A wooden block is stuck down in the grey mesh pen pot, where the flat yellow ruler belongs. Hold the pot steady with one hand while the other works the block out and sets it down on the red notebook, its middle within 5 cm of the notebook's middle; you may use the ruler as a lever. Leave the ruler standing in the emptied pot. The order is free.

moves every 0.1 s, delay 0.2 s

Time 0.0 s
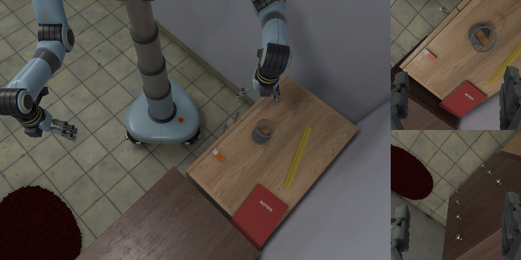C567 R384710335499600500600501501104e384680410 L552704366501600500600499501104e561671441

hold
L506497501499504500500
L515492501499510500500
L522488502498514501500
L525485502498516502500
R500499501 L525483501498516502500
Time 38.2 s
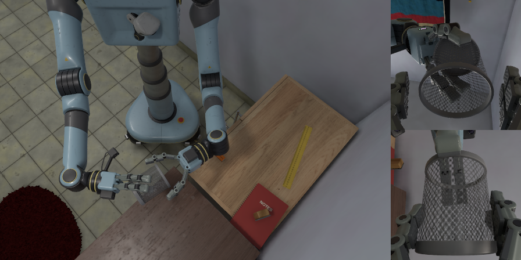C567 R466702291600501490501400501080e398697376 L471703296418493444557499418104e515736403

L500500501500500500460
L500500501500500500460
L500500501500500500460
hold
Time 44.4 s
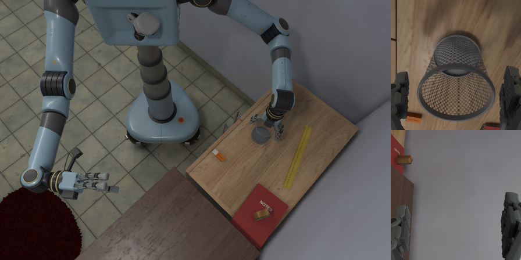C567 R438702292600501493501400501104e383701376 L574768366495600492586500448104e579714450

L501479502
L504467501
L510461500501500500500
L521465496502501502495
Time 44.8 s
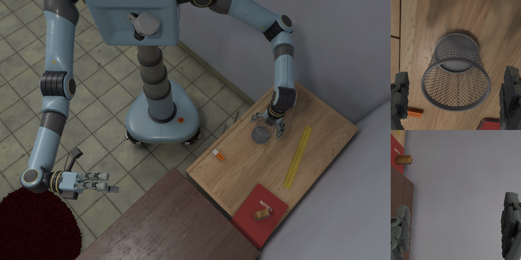C567 R438702292600501493501400501104e383701376 L574763366495600492586500448104e581710450

L534477491503503503500
L542491486503503504474
L541503483502502505500
L538512481501500503460
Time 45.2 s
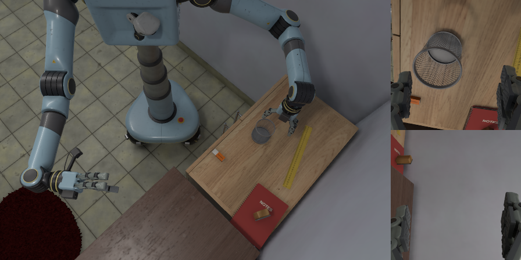C567 R438702292600501493501400501104e383701376 L585750364492600495584504446097e584702447

L537518479500498499469
L539520480501495495478
L542521483501493491500
L540523490502493491500
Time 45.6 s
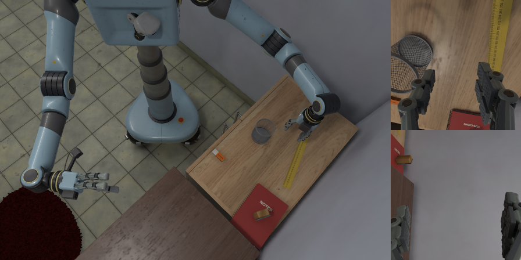C567 R438702292600501493501400501104e383701376 L602755356488599496585508448047e577710432

L533527497503494492500
L522528502503496495500
L510524502
L503516501500500497500
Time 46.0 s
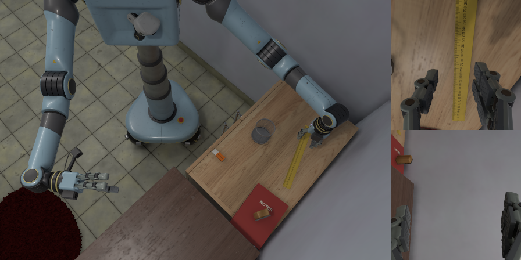C567 R438702292600501493501400501104e383701376 L617765353498600500590502456046e571709418

hold
L500502501500500499500
L500500500
hold
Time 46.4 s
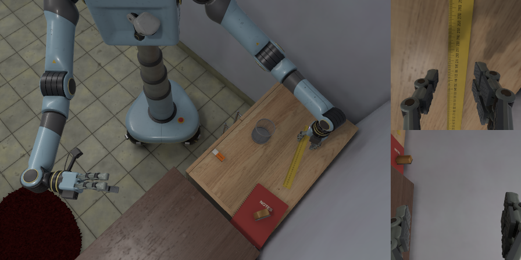C567 R438702292600501493501400501104e383701376 L618771354500600500590500456046e569709416

hold
hold
L501509500
L501518500
L501522500500501500500
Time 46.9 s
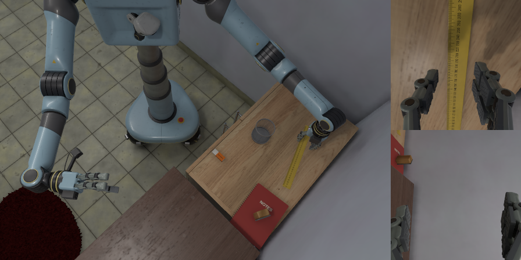C567 R438702292600501493501400501104e383701376 L619771354500600500590500456046e569709416

L500520499
L500515500
L500509500
L500504500
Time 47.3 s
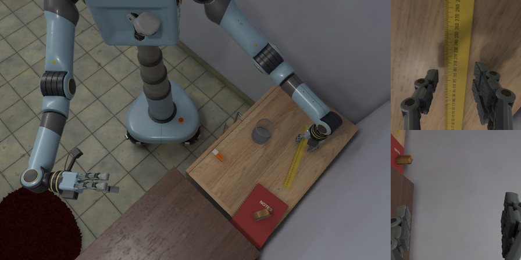C567 R439702292600501493501400501104e383701376 L619779354500600500590501456046e567709412

hold
L500500500
hold
hold
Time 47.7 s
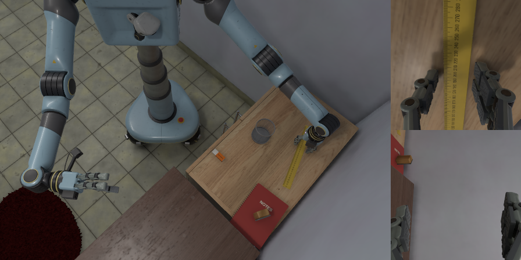C567 R438702292600501493501400501104e383701376 L619782354500600500590500456046e566708410

hold
L500502500
L500505500
L499506500
L499508501
L499509501
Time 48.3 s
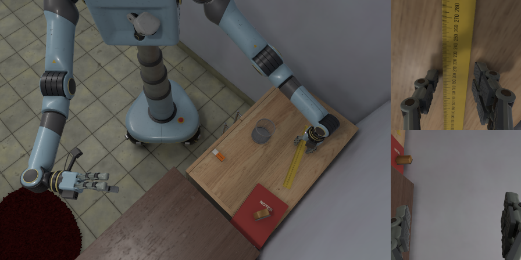C567 R438702292600501493501400501104e383701376 L619783353500600500590500456046e565707409

hold
L499510502500500500500
hold
R502500499
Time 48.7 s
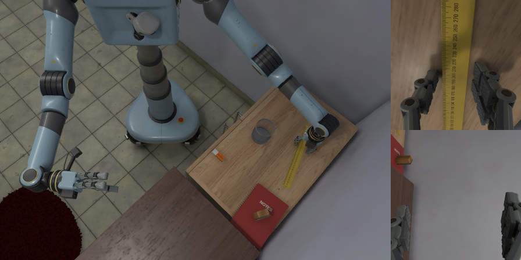C567 R438702293600501493501400501104e383701376 L619783353501600500590499456046e565706408

L499510502501500501490
L499510502501500501490
L498510502501500501490
L498511502501500501490
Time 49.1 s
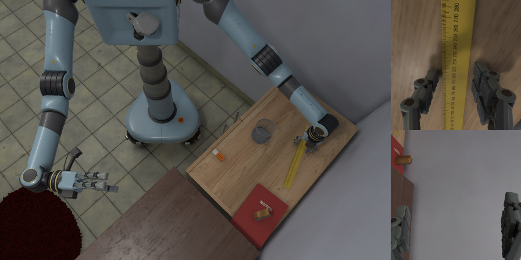C567 R438702293600501493501400501104e383701376 L619783353501600500590499456046e565707408

L497511503501500501490
hold
L498511503
hold
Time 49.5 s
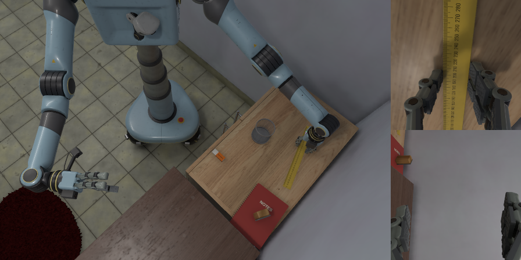C567 R438702292600501493501400501104e383701376 L620783353501600500590499456034e565706407

L498511503501500501494
hold
hold
L499495502502502500500
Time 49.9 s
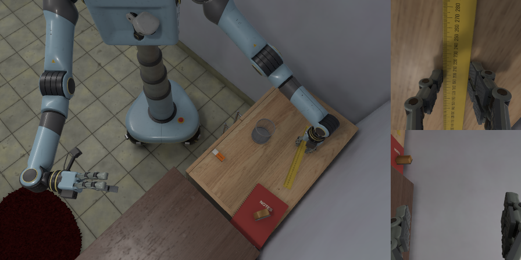C567 R438702293600501493501400501104e383701376 L620783353501600500590499456034e565705407

L500479501503505498500
L503469500504510495500
L501469499504513493500
L500474498505514491500
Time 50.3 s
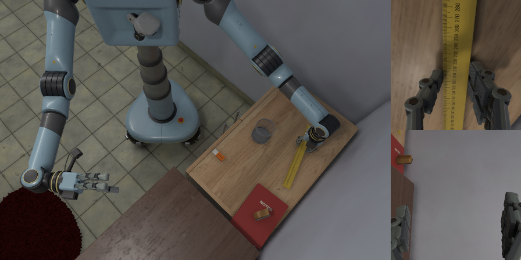C567 R439702292600501493501400501104e383701376 L620779353503600502588499453034e566708410

L500477498505515490500
L499477499505515490500
L496475500504515490500
L494474500504515491500
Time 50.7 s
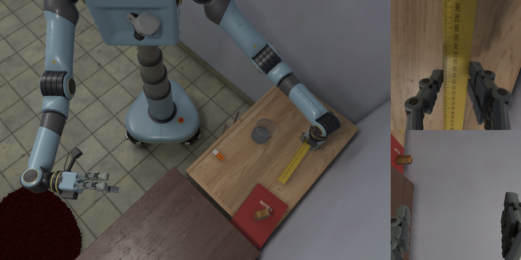C567 R438702292600501493501400501104e383701376 L620768352516599507577492436034e566711414

L493473500504515491500
L492470501504514490500
L491468502503514490500
L492466502502515490500
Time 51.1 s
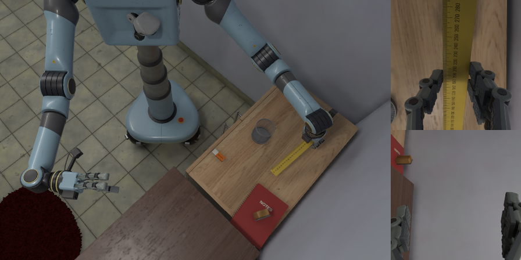C567 R439702292600501493501400501104e383701376 L618757351531595508559487421034e567715418

L494464502501515490500
L497463503500515490500
L498464503501514490500
L498465503501514489500
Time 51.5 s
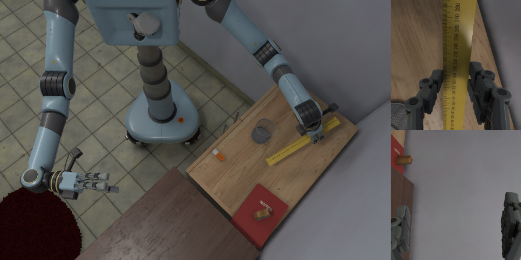C567 R439702292600501493501400501104e383701376 L615743352546589502538482409034e570716424

L497466502501514488500
L496469503502513488500
L495471503503513488500
L493473503503513488500
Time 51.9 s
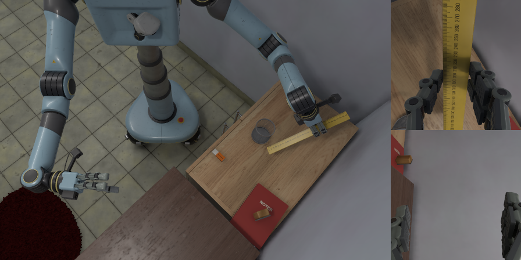C567 R438702292600501493501400501104e383701376 L613728353560580492516479403034e575713431

L490475503503512488500
L488476503503512487500
L487477503504512487500
L485479504504512487500
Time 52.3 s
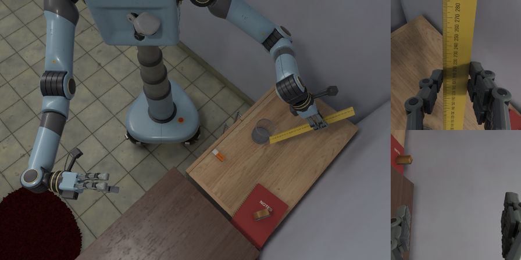C567 R439702292600501493501400501104e383701376 L610717354571569483494482402034e578710435

L483482504504512488500
L481484505504512488500
L480487505504511488500
L482497505503508491500
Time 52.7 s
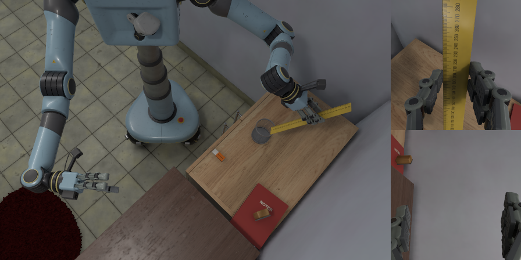C567 R439702292600501493501400501104e383701376 L603708355579556474474491404034e580708440

L487506504502505495500
L494506502501502498500
hold
L500500501
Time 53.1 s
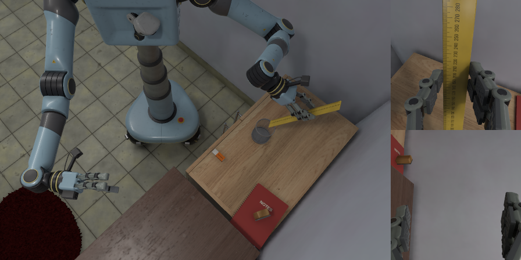C567 R438702292600501493501400501104e383701376 L596706357582547466462500408034e580709443

hold
hold
L497512501499500499500
L494524502
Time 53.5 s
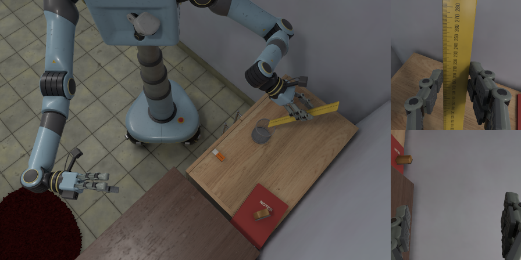C567 R439702292600501493501400501104e383701376 L596707357582546466461500408034e580709444

L492532504
L492532504
L492532504
L492532504
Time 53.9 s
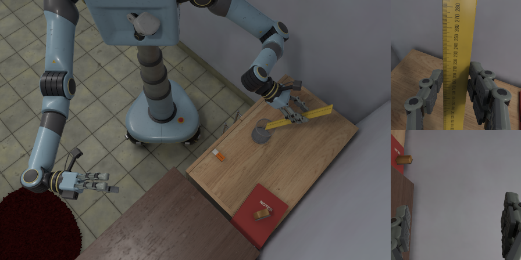C567 R439702292600501493501400501104e383701376 L594715358582545465461500408034e577716446

L492531504
L492530503
L494523503
L496514502
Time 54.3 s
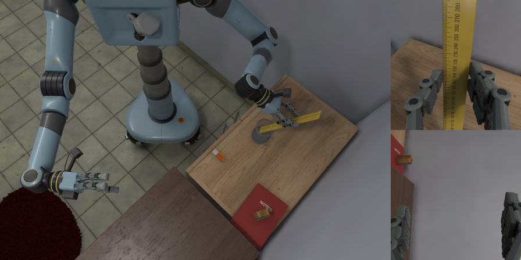C567 R439702292600501493501400501104e383701376 L591729359582545465461500408034e570726450

L498506501
hold
hold
hold
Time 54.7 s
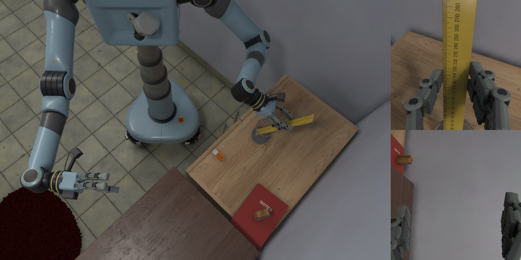C567 R439702292600501493501400501104e383701376 L589736360582545465461500408034e565732452

L500500501500500500522
hold
hold
L500499500
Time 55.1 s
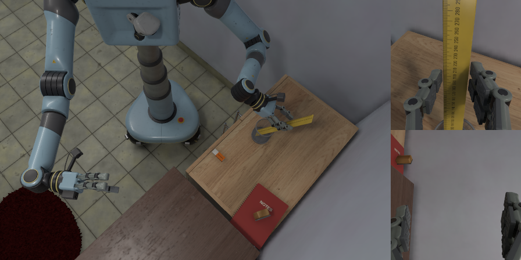C567 R438702292600501493501400501104e383701376 L589736360582545465461500408041e565732452

hold
hold
L495496503
L485491507
L475486511
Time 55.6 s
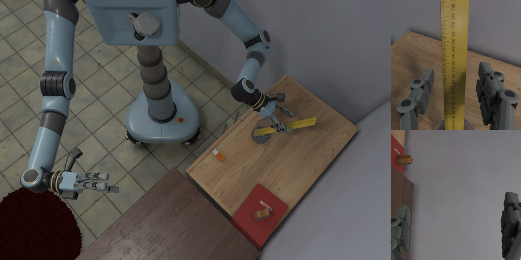C567 R438702292600501493501400501104e383701376 L589736360582545465461500408056e565732452

L468482514
L466481514
L467482514
L473485511
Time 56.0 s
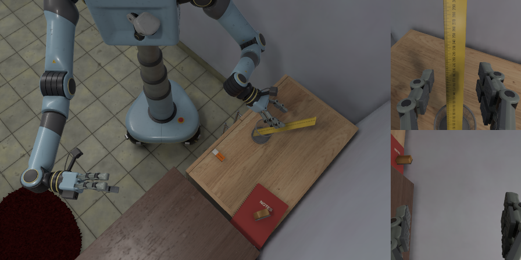C567 R439702292600501493501400501104e383701376 L580731364582545465461500408056e559736451

L481489508
L489493505
hold
L499499501
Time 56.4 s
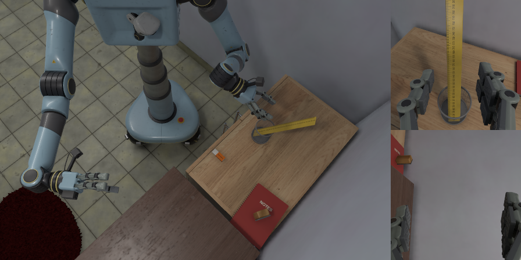C567 R438702292600501493501400501104e383701376 L568725368582545465461500408056e545746448

hold
hold
hold
hold
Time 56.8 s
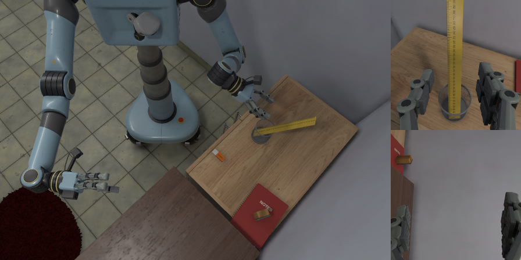C567 R439702292600501493501400501104e383701376 L567724369582545466461500408056e542747447

hold
hold
hold
hold
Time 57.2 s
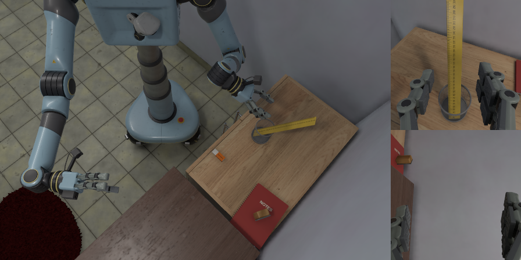C567 R438702292600501493501400501104e383701376 L567724369582545466461500408056e542747447

hold
hold
hold
hold
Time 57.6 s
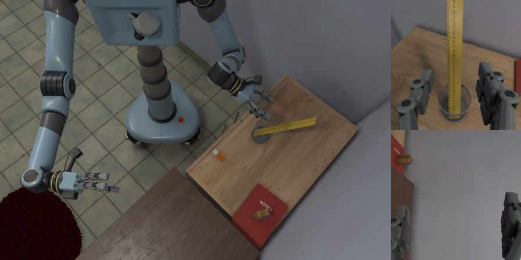C567 R438702292600501493501400501104e383701376 L567724369582545466461500408056e542747447

done
